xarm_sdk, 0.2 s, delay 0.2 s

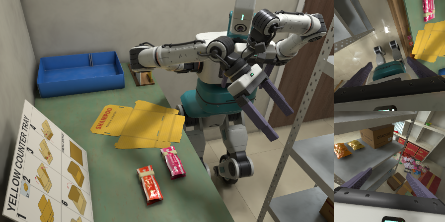R 616 -130 295, 60 52 -61, 66 -75 0, 128. L 320 -88 245, -26 3 -97, -20 -98 2, 128. Base. Camera 1123 -584 748, -79 21 -58, 23 97 3
right.set_servo_cartesian([616.2, -129.6, 295.3, -179.9, -52.6, 41.1])
right.set_gripper_position(850)
left.set_servo_cartesian([320.4, -88.2, 245.3, 178.8, 15.1, -12.0])
left.set_gripper_position(850)
base.move(0.0, 0.0, 0.0)

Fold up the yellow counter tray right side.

right.set_servo_cartesian([615.9, -131.0, 295.3, -179.9, -52.6, 41.0])
left.set_servo_cartesian([320.2, -89.1, 245.6, 178.8, 15.1, -12.5])
base.move(0.3, 0.0, -8.1)
